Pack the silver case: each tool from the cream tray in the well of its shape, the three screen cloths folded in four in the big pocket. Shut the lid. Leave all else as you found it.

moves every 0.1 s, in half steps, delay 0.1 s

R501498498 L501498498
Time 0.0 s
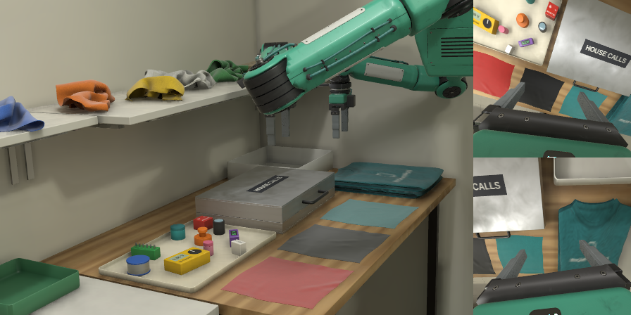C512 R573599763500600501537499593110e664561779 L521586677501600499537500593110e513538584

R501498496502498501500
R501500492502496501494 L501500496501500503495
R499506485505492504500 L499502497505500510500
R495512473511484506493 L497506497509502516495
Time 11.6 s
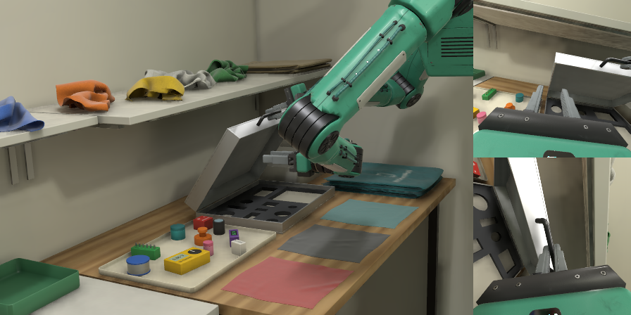C512 R515576731416531545473405515010e626567772 L512597676412504548548500588036e529558570

L433492540e477484528
L428490542500502500497e479484531
L433492538e481484529
L442494532e486486529
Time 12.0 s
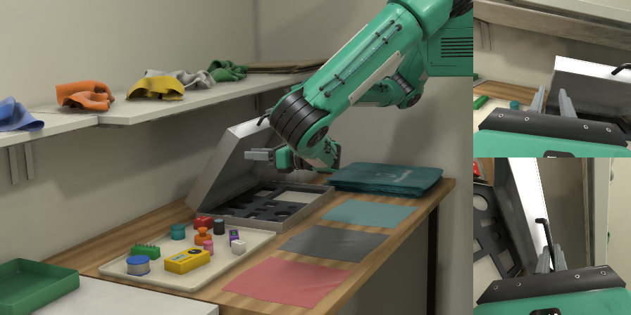C512 R515576731416531546473405515010e626567772 L497595685412503548548500588029e524554577

L452498528e489490526
L460498522500500500495e491494525
L464498519e493494521
L469498515e493494519
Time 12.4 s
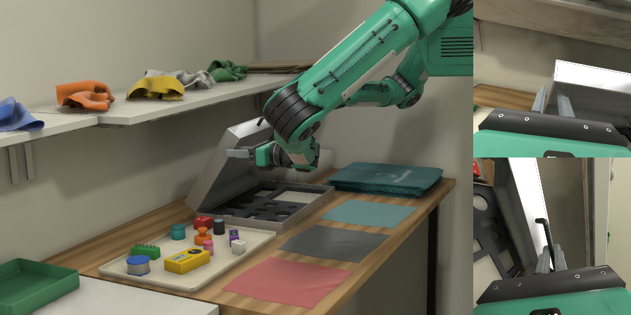C512 R515576731416531546473405515010e626567772 L487595690412503548548500588024e522553581

L481498510
L492500506
hold
hold
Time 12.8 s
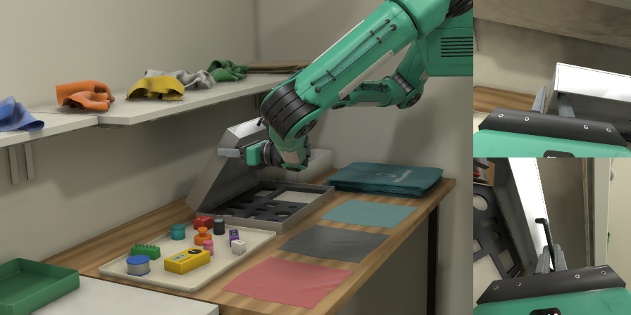C512 R515576731416531546473405515010e626567772 L482595693412503548548500588024e521552584

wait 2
L501498496500500500497
hold
L501498498500498500497
L503498499500498500497
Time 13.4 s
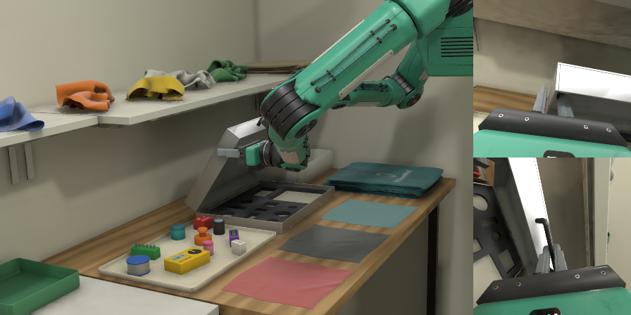C512 R515576731416531546473405515010e626567772 L482595693412503548548500588021e521552583

L503498499500500500497
L503498499500500500497
L503498499500500500497
L503498499500500500497
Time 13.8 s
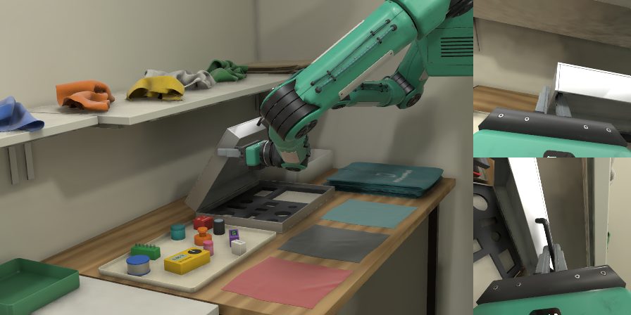C512 R515576731416531546473405515010e626567772 L482595693412504548548500588015e521552584

L501498498502500501497
L501498498502500501497
L503498499
L503498499500500500497
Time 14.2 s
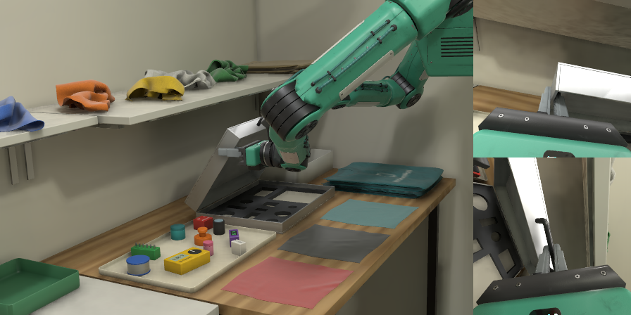C512 R515576731416531546473405515010e626567772 L482595693412503548548500588007e522552584

hold
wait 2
L503498499498500499500
L503498499499500497506
hold
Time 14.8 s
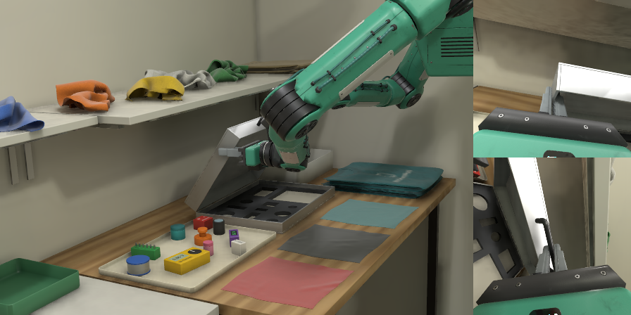C512 R515576731416531546473405515010e626567772 L482595693412503548548500588004e521552583

hold
L503498499500500500500
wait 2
R503498499500500500512
hold
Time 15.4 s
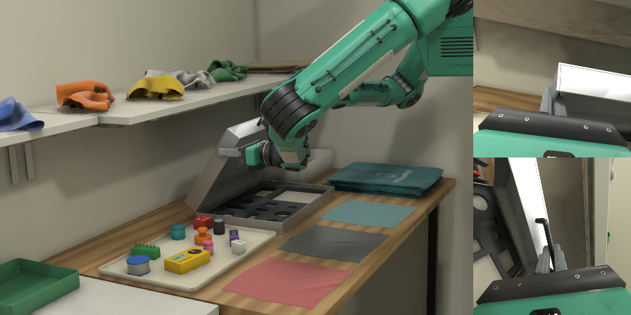C512 R515576731416531546473405515010e626567772 L482595693413504548548500588004e521552583

L501496498502498501500
R503498499
R505498498
R510496495
R521490488
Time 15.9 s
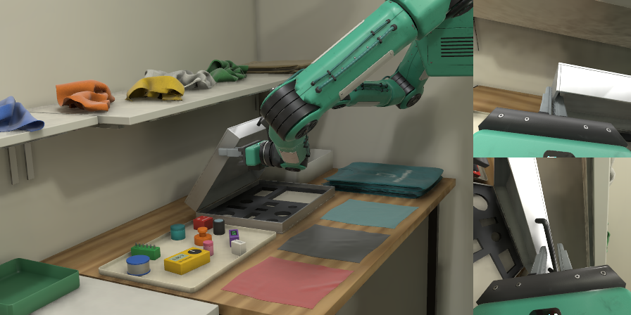C512 R515576731416531546473405515022e626567772 L482596693412504548548500588004e521552583

R532486482
R542484477e510502501
R550486478500500500506 L500496500
R559494483 L497494501
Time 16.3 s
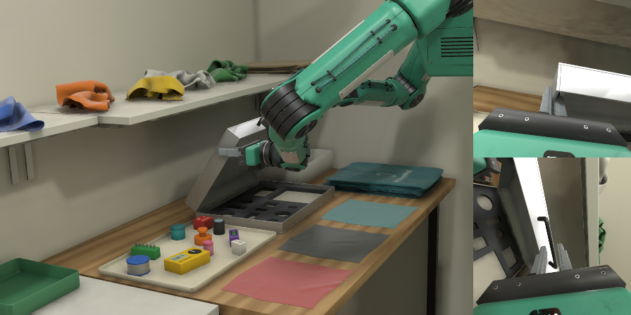C512 R522573728416531546473405515022e628567772 L482595693412504548548500588004e521552583

R567504492498502499510 L495494502
R566512504490504499500 L492490504
R559518514482506496503 L489488507
R550520522475508491500 L484486509
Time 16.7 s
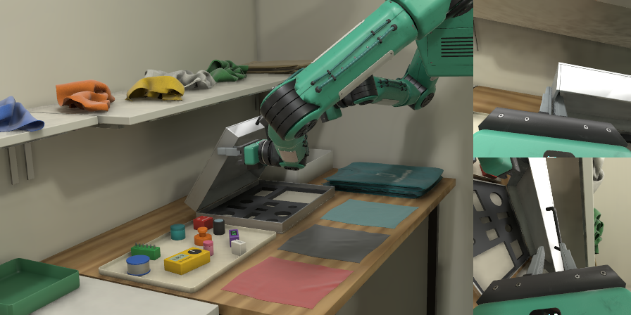C512 R535574726417533545473406518032e637568773 L481595693412504548548500588004e521551583

R544522524472510490503e539482522 L481484510e491490514
R542522525469510491500 L477484511
R540522525469510491503 L474482514
R542522525470510489500 L474484514
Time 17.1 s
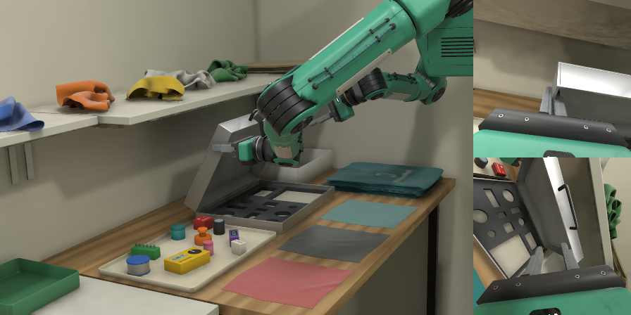C512 R544579731423547542469413539038e647564778 L477592696413504548548500588004e519549585

R542522525470510489500 L474486514
R543522524467510491500 L472486513
R541522523467510491505 L471488515e493490521
R541522523470510489500 L472490513
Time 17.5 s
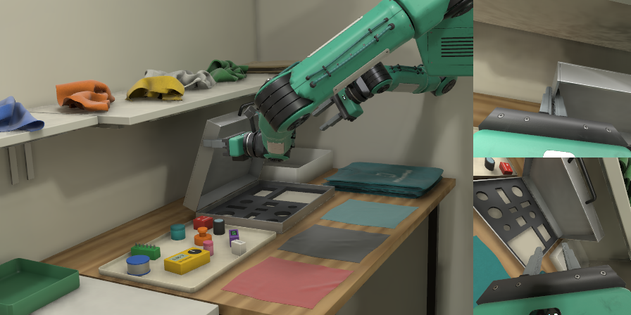C512 R553584737429562535466428560041e657558783 L471590699413504548548500588004e518548588

R541522523470510489503 L472490513
R541520521469510491500 L472492513
R501498496498500499500 L509500493500500500500
hold
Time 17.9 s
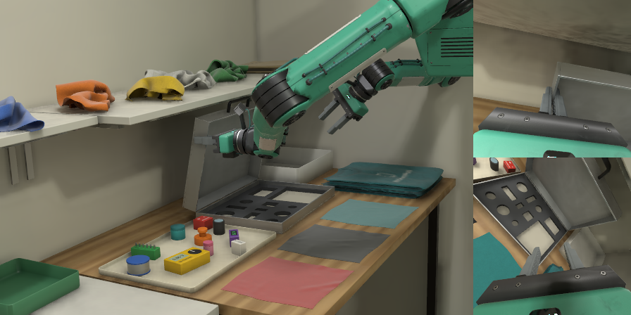C512 R558587740434569529466438570049e663553787 L464589702413504548548500588004e517546592

R503498497
L504498499
hold
Re502506494
Re517524476
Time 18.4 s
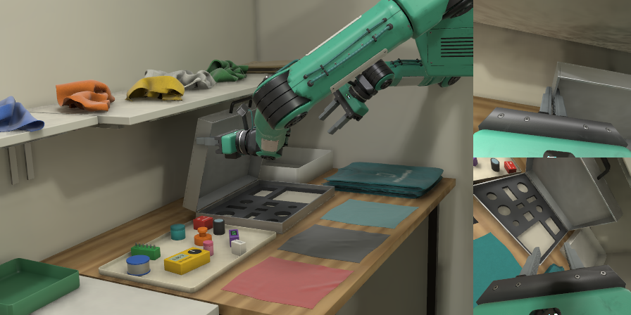C512 R558587739434569528466439571049e663553786 L467589701412504548548500588004e518547590

Re530542458
Re533550448
R501498498501500503500e533550442
Re532550435
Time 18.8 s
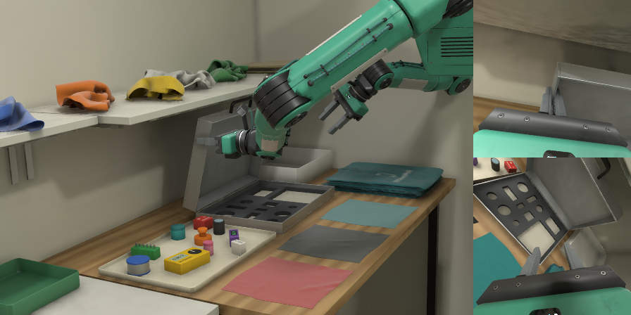C512 R558587739434570528466439571049e670563776 L467589701412504548548500588004e518547590

Re530552428
Re528552421
Re524548419
Re513530445
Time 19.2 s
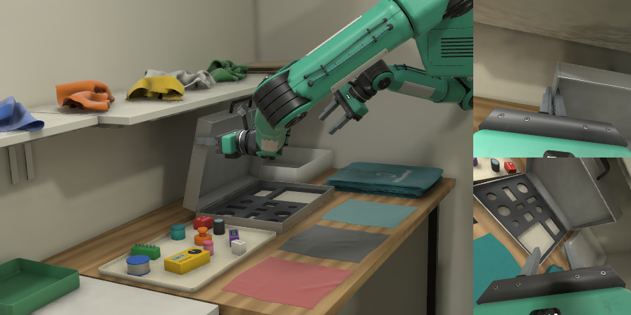C512 R558587739434569528466438571049e676571764 L467589701412504548548500588004e518547590

hold
hold
hold
R503498499 L499496502
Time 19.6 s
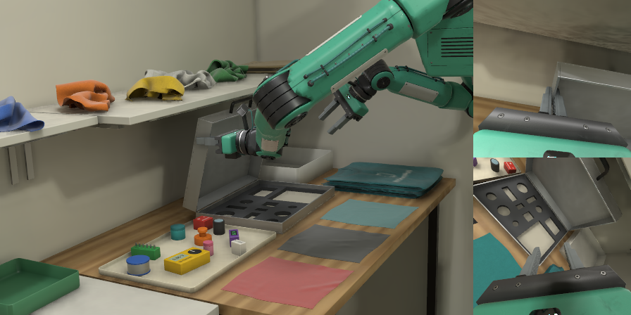C512 R558587739433569528466438571049e678574758 L467589701412504548548500588004e518547590

L494496504
L488494509e495492515
L483494511502500501500e496492518
L476494513e497496520
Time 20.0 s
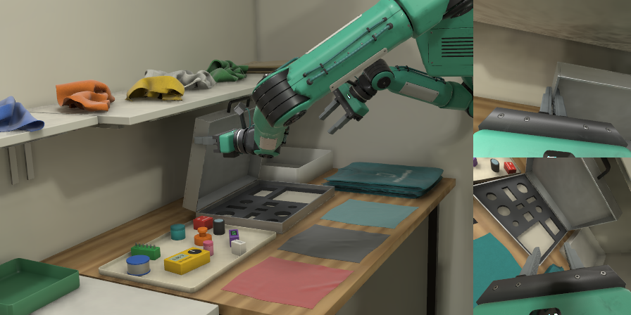C512 R558587739433569529466438571049e678574758 L464589702412505548548500588004e517546592

L473494516e498498523
L473496516e498498525
L473496516
L481496510
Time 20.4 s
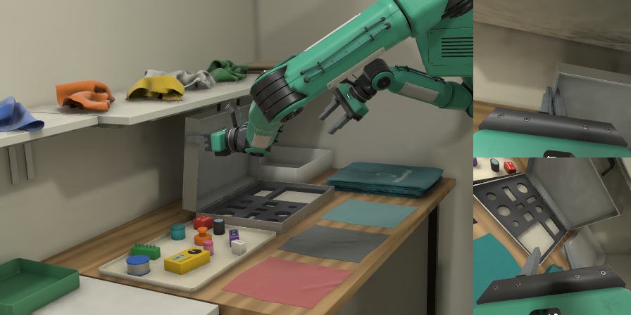C512 R558587739433569529466438571049e678574758 L459588705413505548548500588004e516545595

L489498507
L492498506
L492498506
L494498504
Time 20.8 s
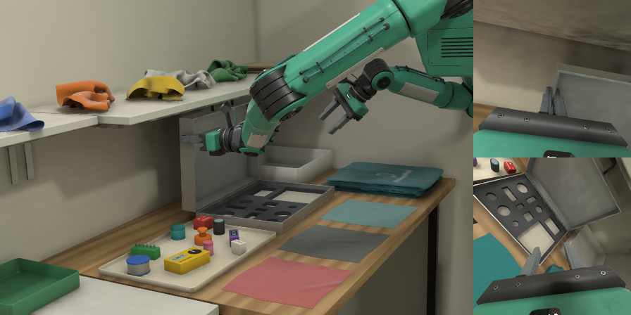C512 R558587739433569529466438571049e678574758 L456588707413505548548500588004e516545597

hold
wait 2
L500498500
L497498503503500503500
L494496504
